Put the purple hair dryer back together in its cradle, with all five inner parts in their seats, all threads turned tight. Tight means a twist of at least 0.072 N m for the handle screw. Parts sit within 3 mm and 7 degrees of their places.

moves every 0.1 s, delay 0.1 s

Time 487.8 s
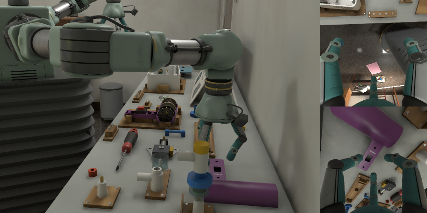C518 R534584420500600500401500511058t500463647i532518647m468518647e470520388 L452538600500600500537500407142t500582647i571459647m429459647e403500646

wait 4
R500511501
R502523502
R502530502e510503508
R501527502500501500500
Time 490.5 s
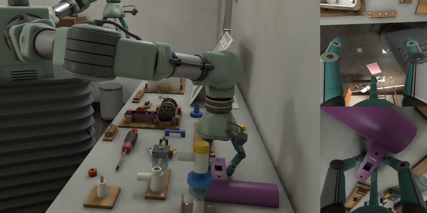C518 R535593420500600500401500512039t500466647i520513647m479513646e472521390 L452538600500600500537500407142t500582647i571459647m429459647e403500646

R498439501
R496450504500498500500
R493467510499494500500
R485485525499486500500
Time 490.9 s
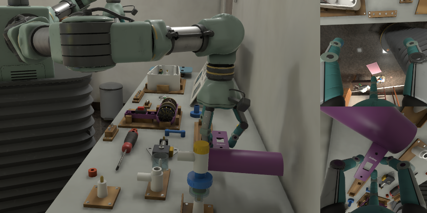C518 R534575421500600501401500511039t500466647i520513647m479513646e471517389 L452538600500600500537500407142t500582647i571459647m429459647e403500646

R476495540499477500500
R468499552500470500500
R464500558500467500500
R463500561500466500500e514493512
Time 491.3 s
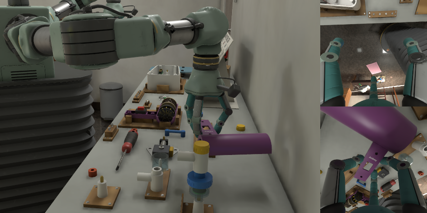C518 R527573434500600500401500484039t500466647i520513647m479513646e471516389 L452538600500600500537500407142t500582647i571459647m429459647e403500646

R463501561500465500500e518491516
R463501561501465500500e521489520
R463501561501465500500
R463500561501466501500
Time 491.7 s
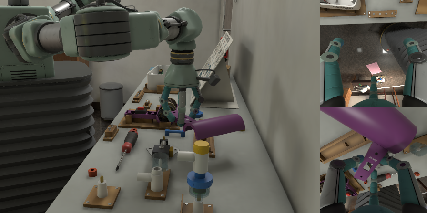C518 R514574455501600500416501446039t500466647i520513647m479513646e476513394 L452538600500600500537500407142t500582647i571459647m429459647e403500646

R463500560500465500500
R463501560500465500500
R463501560500465500500
R463501560501466500500e533487553
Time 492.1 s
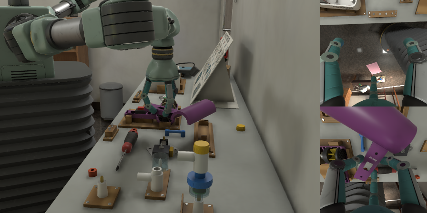C518 R502575475501600500445500417039t500466647i520513647m479513646e486510405 L452538600500600500537500407142t500582647i571459647m429459647e403500646

R464501559501467500500e532489558
R468500552501470500500e527492555
R473500543501475500500e521495548
R483500526501484500500
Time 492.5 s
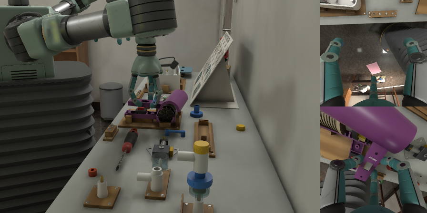C518 R490575495501600500480500402039t500466647i520513647m479513646e497506424 L452538600500600500537500407142t500582647i571459647m429459647e403500646

R491499512
R497499503
hold
hold
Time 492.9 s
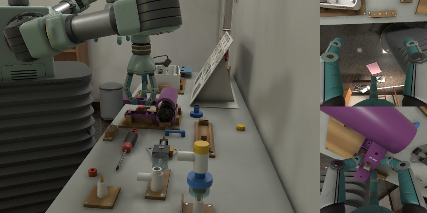C518 R487575500501600501490501401039t500466647i520513647m479513646e500505431 L452538600500600500537500407142t500582647i571459647m429459647e403500646

hold
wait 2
R500499498
hold
hold
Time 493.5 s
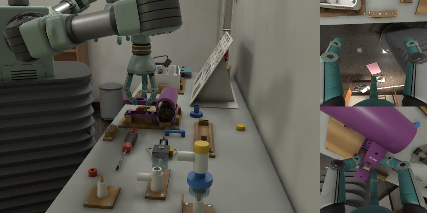C518 R487576500501600501489501401039t500466647i520513647m479513646e500505431 L452538600500600500537500407142t500582647i571459647m429459647e403500646

hold
hold
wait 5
R499499509
R499500518500500499500
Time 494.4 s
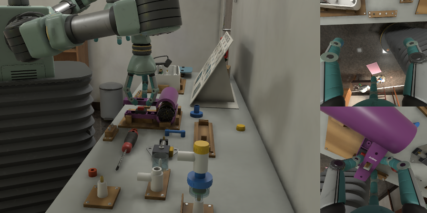C518 R488576499501600501489501401039t500466647i520513647m479513646e500505431 L452538600500600500537500407142t500582647i571459647m429459647e403500646

R499505519
R499509512
R499508504
hold
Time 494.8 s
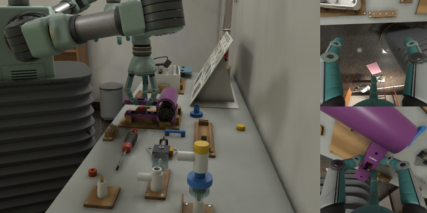C518 R488578505501600500489501401039t500466647i520513647m479513646e502506437 L452538600500600500537500407142t500582647i571459647m429459647e403500646

hold
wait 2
R499499500
R499500500
R499501500
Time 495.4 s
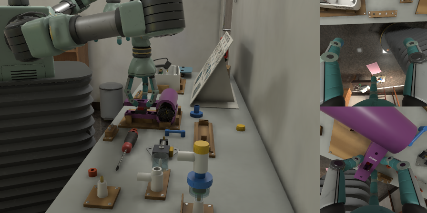C518 R488579505501600501489501401039t500466647i520513647m479513646e502506437 L452538600500600500537500407142t500582647i571459647m429459647e403500646

R499502499
R499503499
R499504499
R499505499
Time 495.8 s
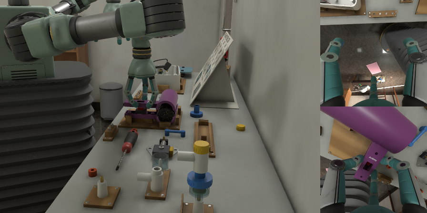C518 R487579505501600501489501401039t500466647i520513647m479513646e502507437 L452538600500600500537500407142t500582647i571459647m429459647e403500646

R499504500
R499504500
R500502499
R500502499
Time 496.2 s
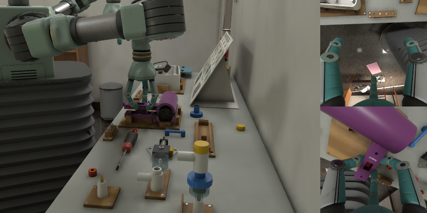C518 R487581505501600501489501401039t500466647i520513647m479513646e503508438 L452538600500600500537500407142t500582647i571459647m429459647e403500646

R500501499
R499501499
hold
R499500499
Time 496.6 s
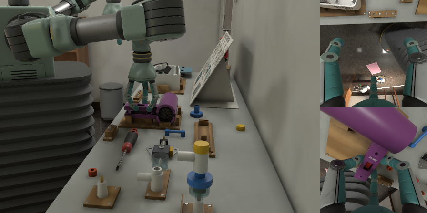C518 R488582505501600501489501401039t500466647i520513647m479513646e503509438 L452538600500600500537500407142t500582647i571459647m429459647e403500646

R499501499
R499502499
R499503500
R499503500
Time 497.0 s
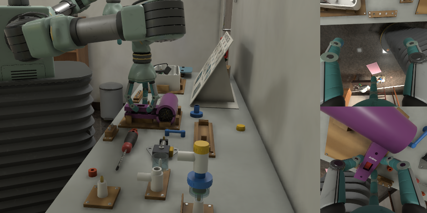C518 R488583505501600501489501401039t500466647i520513647m479513646e503509438 L452538600500600500537500407142t500582647i571459647m429459647e403500646

R499504500
R499505500
hold
hold
